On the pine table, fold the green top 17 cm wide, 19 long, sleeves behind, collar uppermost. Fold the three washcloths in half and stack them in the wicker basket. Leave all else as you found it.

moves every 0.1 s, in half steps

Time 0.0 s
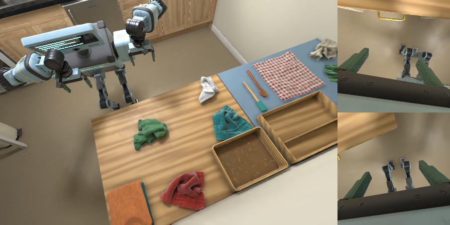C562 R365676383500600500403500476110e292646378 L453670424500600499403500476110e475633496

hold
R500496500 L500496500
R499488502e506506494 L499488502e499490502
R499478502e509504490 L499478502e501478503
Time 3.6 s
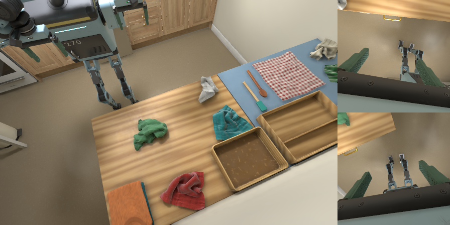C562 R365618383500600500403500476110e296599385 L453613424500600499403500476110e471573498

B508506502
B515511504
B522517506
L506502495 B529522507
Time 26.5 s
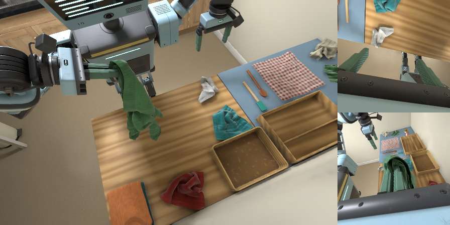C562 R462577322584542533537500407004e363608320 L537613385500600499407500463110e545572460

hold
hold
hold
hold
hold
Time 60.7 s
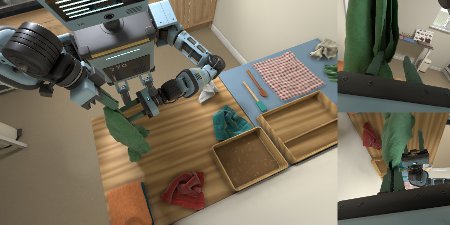C562 R455597307537593499460516590004e372584332 L446635319412509454454500589045e548655395

L504506491
L497504490
L490502492
L486500492
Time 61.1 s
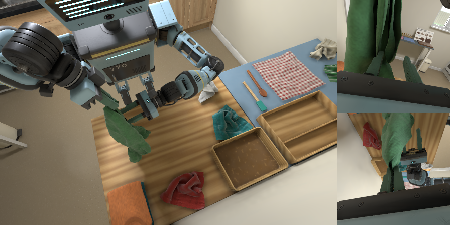C562 R455597307537593499460516590004e372584332 L445636317412509454454500589045e547656393

L486500492
L486500492
L488500493
L491500496
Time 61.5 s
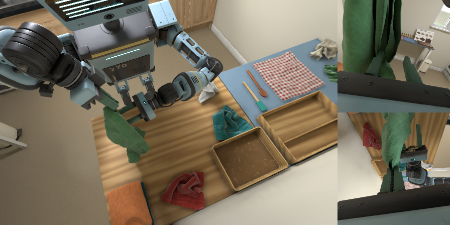C562 R455597307537593499460516590004e372584332 L442636315412509454454500589045e545655391

hold
hold
hold
hold
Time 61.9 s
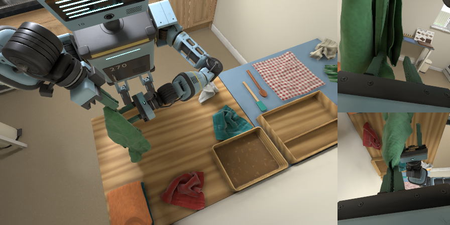C562 R455597307537593499460516590004e372584332 L442636315412509454454500589045e545655391

hold
hold
hold
hold
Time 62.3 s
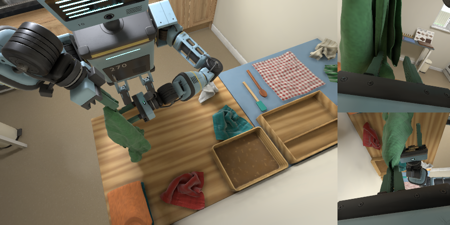C562 R455597307537593499460516590004e372584332 L442636315412509454454500589045e545655391

hold
hold
hold
hold
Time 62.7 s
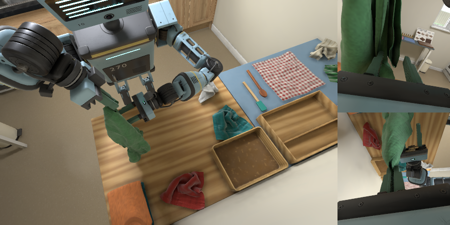C562 R455597307537593499460516590004e372584332 L442636315412509454454500589045e545655391

hold
hold
hold
hold
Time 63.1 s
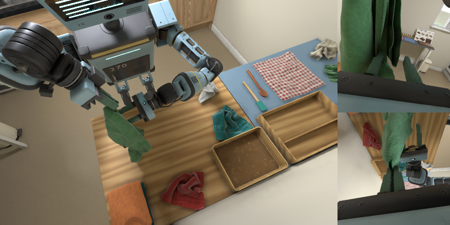C562 R455597307537593499460516590004e372584332 L442636315412509454454500589045e545655391

hold
hold
hold
hold
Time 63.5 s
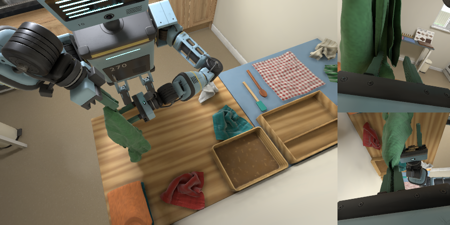C562 R455597307537593499460516590004e372584332 L442636315412509454454500589045e545655391

hold
hold
hold
hold
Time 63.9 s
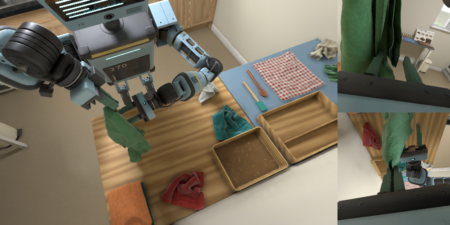C562 R455597307537593499460516590004e372584332 L442636315412509454454500589045e545655391

hold
hold
hold
hold
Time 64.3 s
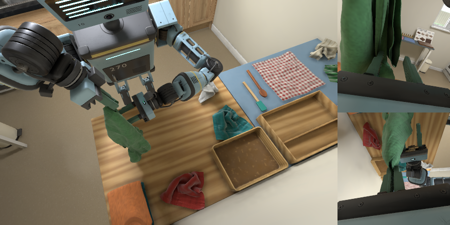C562 R455597307537593499460516590004e372584332 L442636315412509454454500589045e545655391

hold
L499500502500500500488
L499500504500500500475
L499500504
L499498504
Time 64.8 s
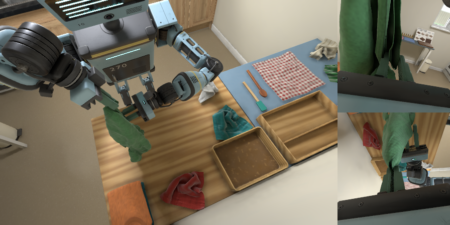C562 R455597307537593499460516590004e372584332 L442636316412509454454500589020e545655391

L499498504
hold
hold
L500500500500500500490
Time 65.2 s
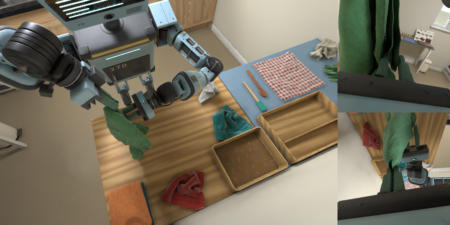C562 R455597307537593499460516590004e372584332 L442636316412509454454500589020e545655391

hold
hold
hold
hold
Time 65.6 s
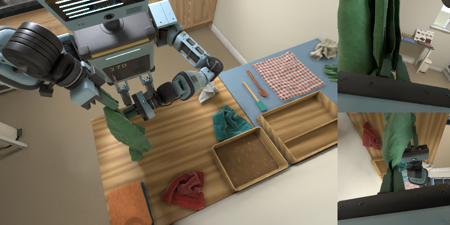C562 R455597307537593499460516590004e372584332 L442636316412509454454500589010e545655391

hold
hold
hold
hold
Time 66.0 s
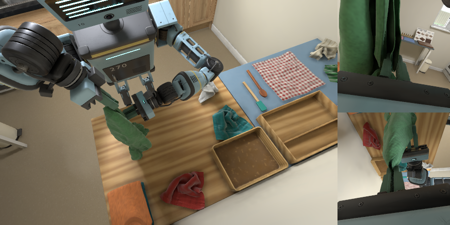C562 R455597307537593499460516590004e372584332 L442636316412509454454500589010e545655391

hold
hold
hold
hold
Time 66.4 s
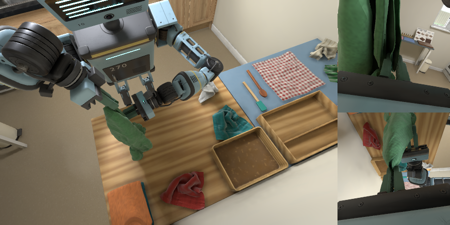C562 R455597307537593499460516590004e372584332 L442636316412509454454500589010e545655391

hold
hold
hold
hold
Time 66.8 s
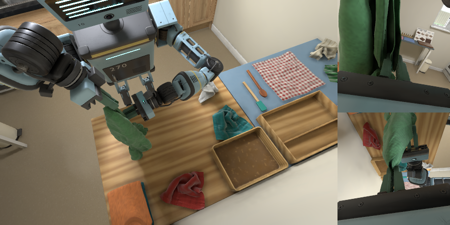C562 R455597307537593499460516590004e372584332 L442636316412509454454500589010e545655391

hold
hold
hold
hold
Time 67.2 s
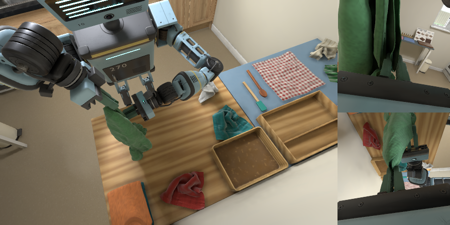C562 R455597307537593499460516590004e372584332 L442636316412509454454500589010e545655391

hold
hold
hold
hold
hold
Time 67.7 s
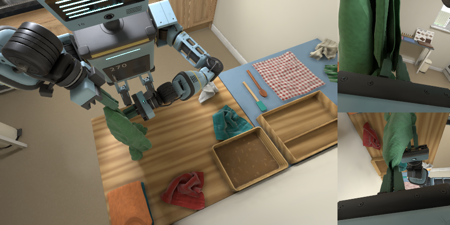C562 R455597307537593499460516590004e372584332 L442636316412509454454500589010e545655391

hold
hold
hold
hold
hold
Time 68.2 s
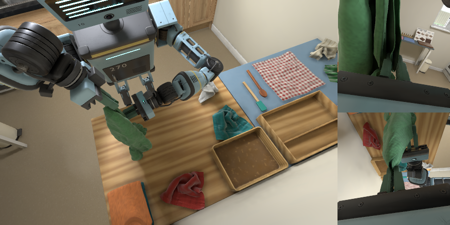C562 R455597307537593499460516590004e372584332 L442636316412509454454500589010e545655391

hold
hold
hold
hold
hold
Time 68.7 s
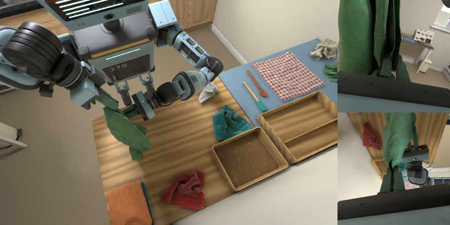C562 R455597307537593499460516590004e372584332 L442636316412509454454500589010e545655391

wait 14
L500500500500500500495
L500500500500500500495
hold
hold
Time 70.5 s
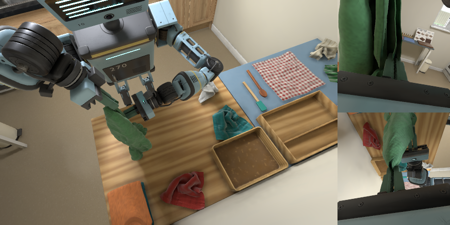C562 R455597307537593499460516590004e372584332 L442636316412509454454500589003e545655391

hold
hold
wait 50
R494500498 L519488505502500494500
R490500498 L539476511504502489500
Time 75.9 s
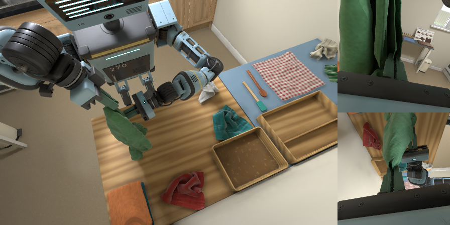C562 R455598307536593499460516590004e371584331 L443635316412510454454500589003e546654392

R488500497 L548470515505502487500e528462517
R490500498502502501500 L545472516507502488500e527462519
R488500497 L546470514507502488500e523466518
R488500497 L546470514507502488500e519468516
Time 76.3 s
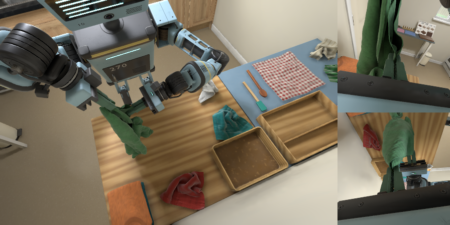C562 R453597307536593500461515591004e369584331 L453629320413521456455500589003e552646395

R488502497 L546472514507502488500e518470516
R488500497 L546470514505504487500e518468516
R488502497 L546472514505504487500
R490502498 L544470513507502488500
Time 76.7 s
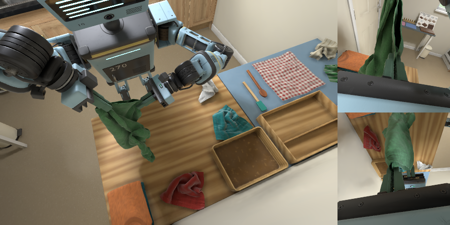C562 R450598306536593500461515591004e367585331 L463623323414531459457500590003e555640399

R497508501501500498500 L538464508506502490500
R505516504501500496500 L529462503504502489500
R509520506502500494500e486506497 L524460499504502489500
R510520508502500494500 L523460501506502490500
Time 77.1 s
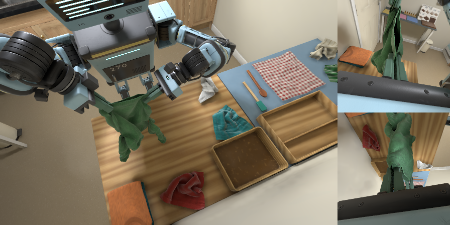C562 R451601307539592501461515591004e365586330 L470615324417540461458500591003e556632399

R510518508502500494500 L523460501506502490500
R510520508502500494500 L523458501504504491500
R509520506502500494500 L526458500504504491500
R509520506502500494511 L523462501504502491500
